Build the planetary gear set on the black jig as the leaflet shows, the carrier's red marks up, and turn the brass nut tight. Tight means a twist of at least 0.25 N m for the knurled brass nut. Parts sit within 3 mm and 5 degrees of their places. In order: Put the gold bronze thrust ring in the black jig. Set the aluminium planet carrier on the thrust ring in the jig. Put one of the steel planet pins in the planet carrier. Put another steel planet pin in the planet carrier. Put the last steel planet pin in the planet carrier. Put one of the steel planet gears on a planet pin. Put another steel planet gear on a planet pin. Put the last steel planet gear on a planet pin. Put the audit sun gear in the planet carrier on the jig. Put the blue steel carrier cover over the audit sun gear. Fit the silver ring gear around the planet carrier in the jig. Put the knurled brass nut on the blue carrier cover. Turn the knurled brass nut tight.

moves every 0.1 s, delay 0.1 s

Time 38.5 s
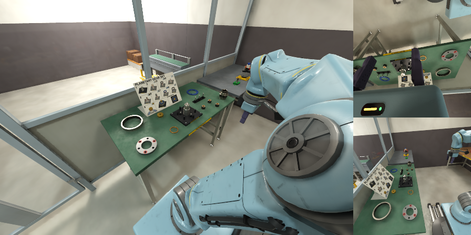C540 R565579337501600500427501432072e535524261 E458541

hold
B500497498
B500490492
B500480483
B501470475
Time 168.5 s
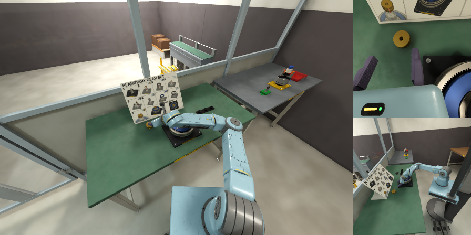C546 R467643387449560562579504561069e576629356 E502546

R479532515504508499500e470522503
R486526510502505499500e480520500
R491518506501503499500e487515499
R496509503501502500500e494505500
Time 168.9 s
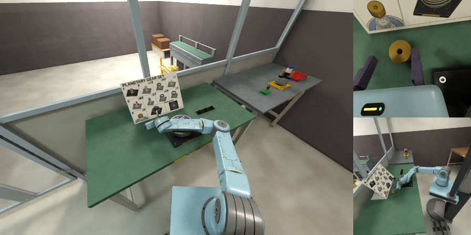C546 R459654393457558569585501553069e562638357 E502546

Re498502500
hold
hold
R497505503
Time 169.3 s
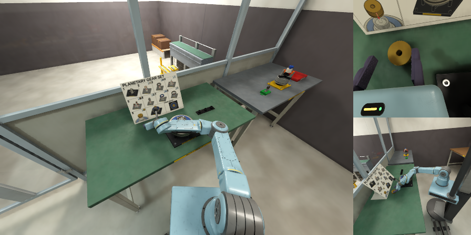C546 R458656394458557570586500551069e561639357 E502546

R495510506e497497501
R496514506
R498515505
R498515503
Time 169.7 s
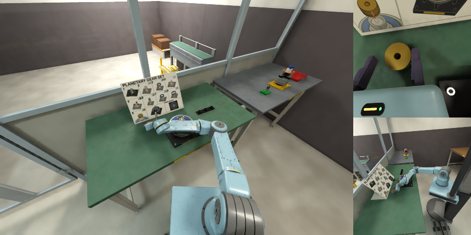C546 R457661396458557570586500551069e560639358 E502546

R498513501500500500492e500500500
R498510500
R497507500
hold
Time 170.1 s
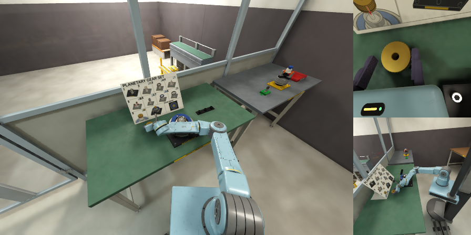C546 R456664397458556571586500551069e559640358 E502546

hold
R498507500
R498507500499499499460
R498507500499499499460
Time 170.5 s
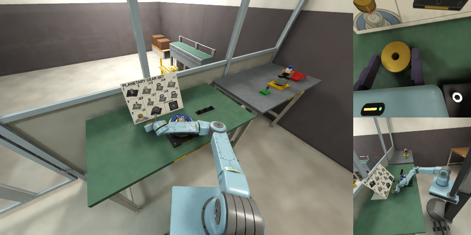C546 R455664397457556571586500551059e558640358 E502546

R499506501499500499460
R499506501499500499490
R498506501499500499490
R499506501499500499490
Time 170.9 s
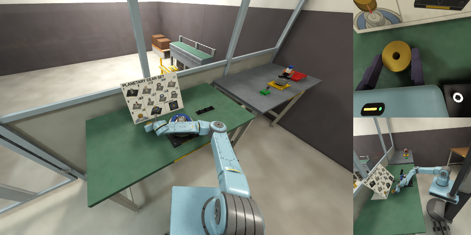C546 R455664396457557571585500552055e559640358 E502546

hold
hold
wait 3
R500498500
R502489500499499499500
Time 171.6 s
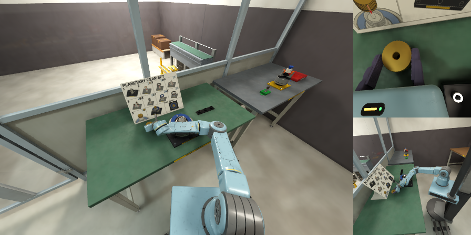C546 R455664396457557570585500552054e559640358 E502546

R509475499500497500500
R517463497500495501500e523477500
R524458496500493501500e530475497
R526456496500493501500e534472495
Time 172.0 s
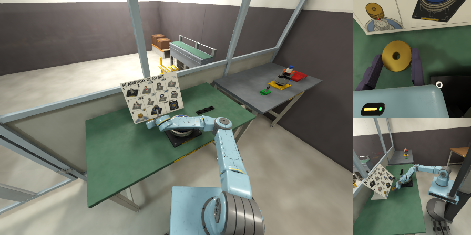C546 R461652395454558567582500557054e564632358 E502546

R527455496500493501500e534468494
R527456496500492500500e534470492
R528456495500491500500
R532457495500491501500e536474485
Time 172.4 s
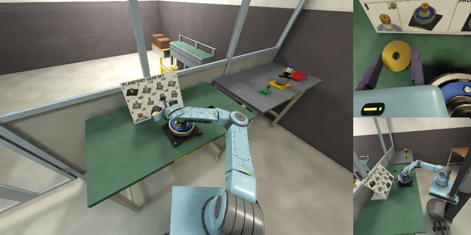C546 R473633393446557562575500566054e579620355 E502546

R538469494500489501500e543488480
R543478494500487501500e546497476
R547491493500487501500e545510474
R547504492500486501500e545524473
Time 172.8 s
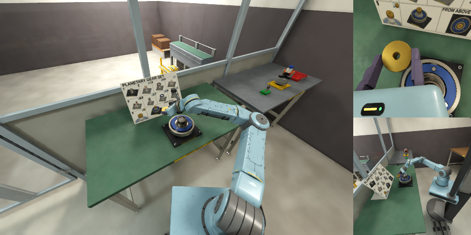C546 R490621390436557551562500578054e597612347 E502546

R543511493500487501500e536529474
R536512494500490501500e528526477
R526510496500492500500e519519483
R517507497500495500500
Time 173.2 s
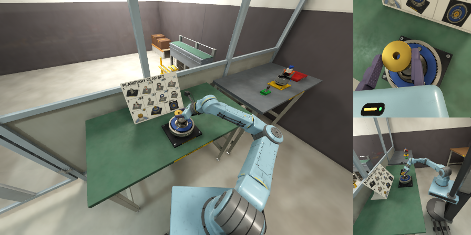C546 R507626387428556540548499588054e613623335 E502546

R509504498499497501500
hold
hold
hold
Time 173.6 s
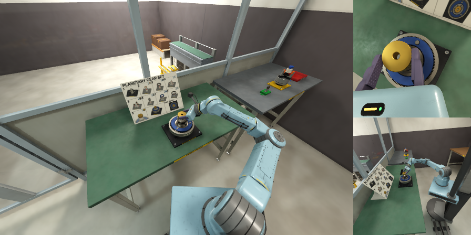C546 R510627387426556536544500590054e616626332 E502546

hold
R500503501
R500507501
R500508501
R501506500
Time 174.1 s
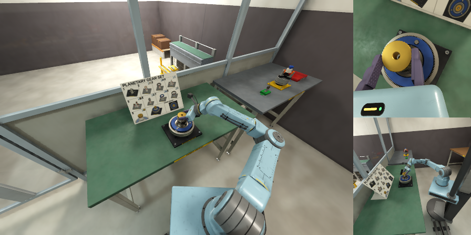C546 R510629387426556537544500590054e616627332 E502546

R501505500
R500506500
R500504500500501499500
hold
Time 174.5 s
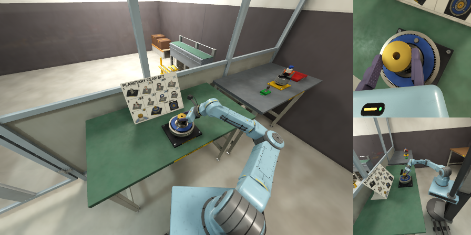C546 R510632387426556537544500590054e616629332 E502546

hold
R501502501500503500500
R502502500500507500500e501499499
R503501500500512499500
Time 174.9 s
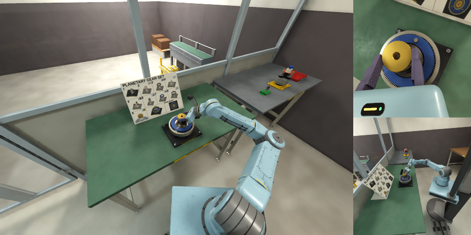C546 R510632387427556539547500588054e617629332 E502546

R504502499500515499500e501491499
R504502499500515499500e500491500
R504502499500515499500e498491502
R504502499500516499500
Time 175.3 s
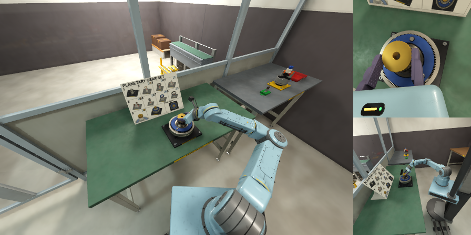C546 R512632386437557553565501576054e617626332 E502546

R503502498500516499500
R503502498500515499500
R503502498500515499500e493488507
R503502498500513499500
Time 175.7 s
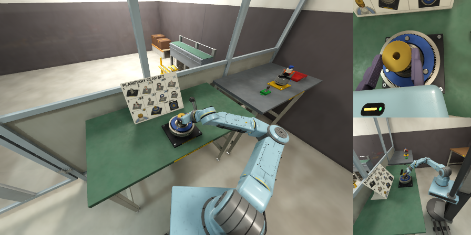C546 R513631385451557566581501559054e616620333 E502546

R502502499500509499517
R501502500500505499500
R500501500
hold
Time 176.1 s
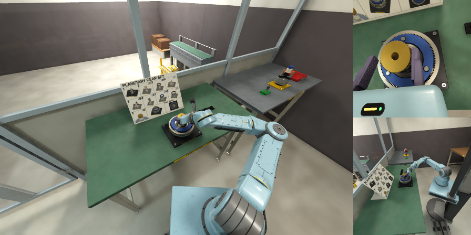C546 R513632385460557572587501549071e614616335 E502546

hold
R500499501500497500500
R500498502500494500500
R500497504501490499500
R498495504501486499500e506508495
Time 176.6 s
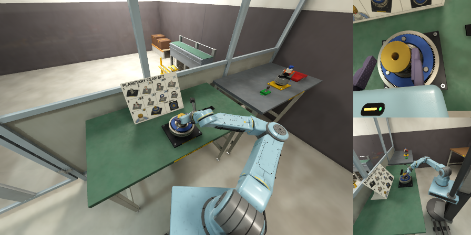C546 R513632385457557570585500552071e615617334 E502546

R497492504501484498500e505506496
R497491503502484497500e504502497
R495493500503483498500e503503497
R494496498503483498500
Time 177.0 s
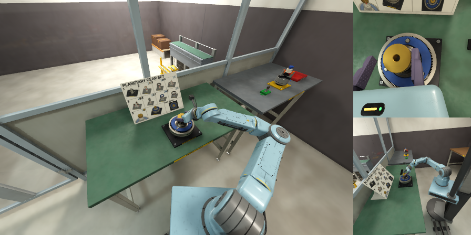C546 R512629387444557560571496570071e617619332 E502546

R494499498503484498500e500508500
R494501498502485498500e499509501
R495502498501488499500e499507501
R496502498501491499500e499505501
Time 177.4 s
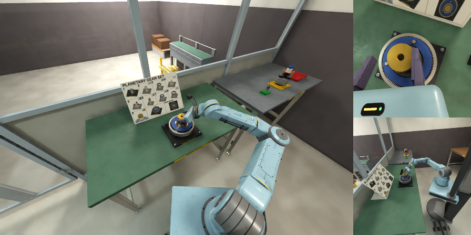C546 R510628386433557547552491585071e617622332 E502546

R498505498501495499500e500507500
R499506499
hold
R500506500
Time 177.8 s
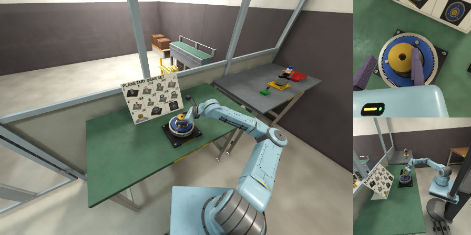C546 R509629385429556542544489589071e617624332 E502546

hold
hold
R507506492
R511506484
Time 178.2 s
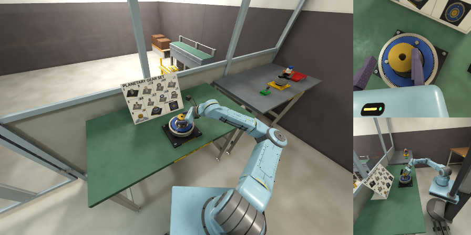C546 R509629385429556543545489589071e617625332 E502546

R504506477e510502491
R493506478
R482506484
R476506494e484495516
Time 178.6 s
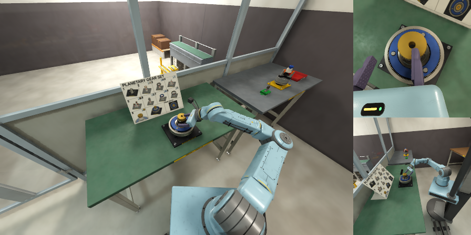C546 R511628378429556543545489589071e620623329 E502546

R476506508e480498519
R482506518e481502517
R494506524
R506506524
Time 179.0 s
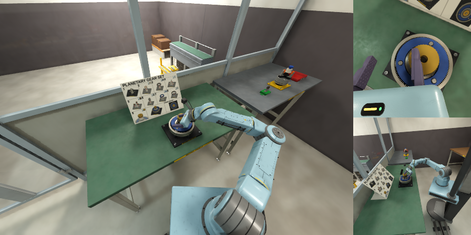C546 R502629379429556542544489589071e614622335 E502546

R517506517
R524506507e514506487
R523506494e517507484
R517506484e515504485
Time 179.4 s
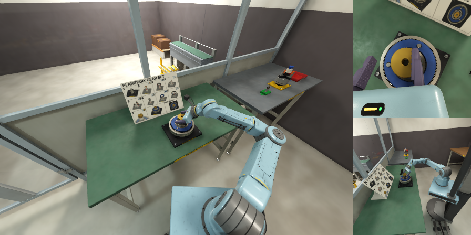C546 R508629386429556542544489589071e616624333 E502546

R505506478e510499490
R493506478e503497498
R482506484e493495508
R476506494e484495516
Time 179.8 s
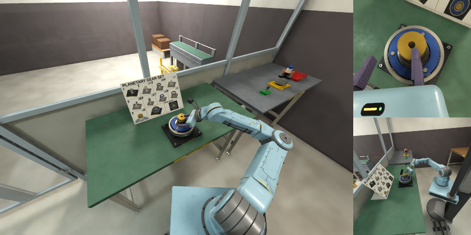C546 R511629378429556543545489589071e620624329 E502546

R477506507e481497518
R483506518e482501516
R494506524e488504510
R506506524e497505502
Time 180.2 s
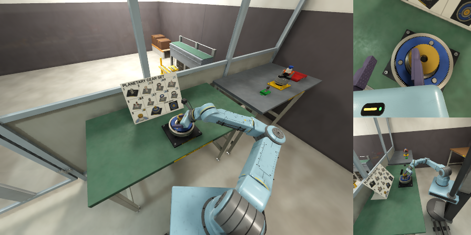C546 R502629379429556542544489589071e614622335 E502546

R517506517e506505494
R523506508e513506488
R523506494e517506484
R518506484
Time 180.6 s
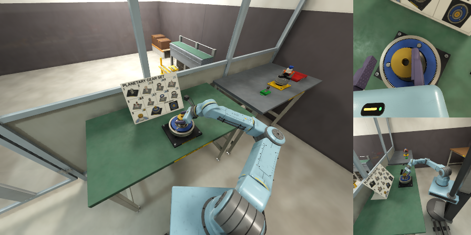C546 R506629386429556542544489589071e616624333 E502546

R505506478
R494506478e502497498
R483506484e492498508
R476506493e484498516
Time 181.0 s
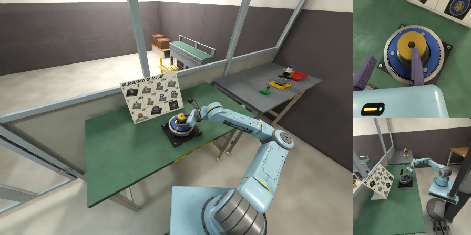C546 R511628378429556543545489589071e620623329 E502546

R476506507
R482506518
R494506524
R505506524e498504502
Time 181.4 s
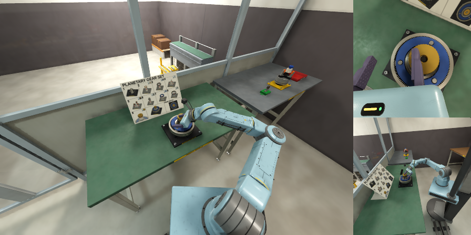C546 R502629379429556542544489589071e614622335 E502546

R516506517e507509494
R523506508e513508488
R523506495e517506484
R517506484
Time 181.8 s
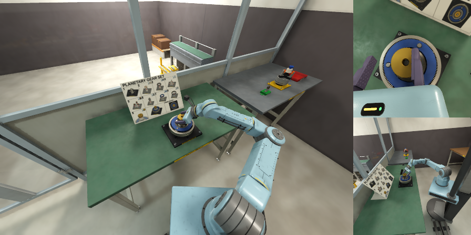C546 R508629386429556542544489589071e616624333 E502546

R505506478
R494506477
R483506484e492496508
R477506493e484500516
